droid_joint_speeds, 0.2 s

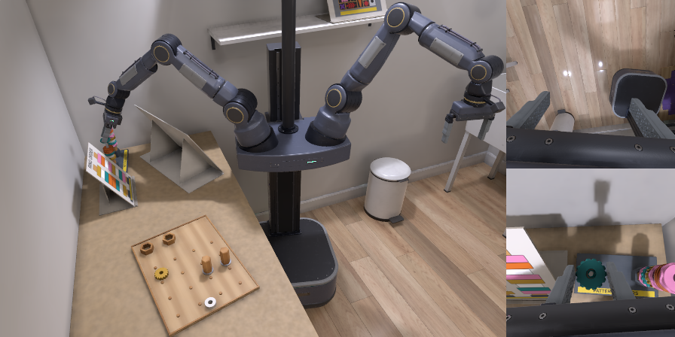R joints 115 32 7 74 36 36 118, -75 -798 986, 15 -48 -87, -95 -30 0, 43. L joints 31 13 -2 83 -17 73 -29, 387 497 1120, 0 0 -100, 0 -100 0, 110. Torso joints 588. Base. Camera 1331 -228 1730, -82 4 -57, 8 100 -5

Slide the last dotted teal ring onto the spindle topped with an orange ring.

[0.00, 0.16, 0.05, 0.03, 0.09, -0.17, -0.15, 0.70, 0.00, 0.00, 0.00, 0.00, 0.00, 0.00, 0.00, 0.00, 0.000, 0.000, 0.000, 0.00]
